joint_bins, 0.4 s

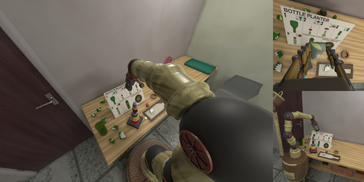R joints 22 -22 22 111 2 40 -33, 488 -180 403, 45 -17 -88, 12 -96 24, 44. Torso joints 176. Base. Camera 36 138 891, 54 -46 -70, -64 -77 0

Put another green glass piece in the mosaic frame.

174 137 128 121 128 136 111 76 128 128 128 128
